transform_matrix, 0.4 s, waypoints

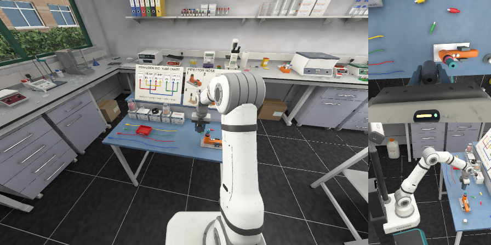R 604 48 988, 0 0 -100, -15 -99 0, 37. Base. Head 0 40. Camera 9 151 1546, 77 0 -64, 0 -100 0
matrix: 0.989 -0.149 0.003 0.604 -0.149 -0.989 -0.003 0.048 0.003 0.003 -1.000 0.988; gripper: 0.037
base: 0.000 0.000 0.000
head: 0.001 0.696

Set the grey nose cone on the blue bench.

matrix: 0.998 -0.066 -0.001 0.607 -0.066 -0.998 0.002 0.088 -0.001 -0.002 -1.000 0.902; gripper: 0.001
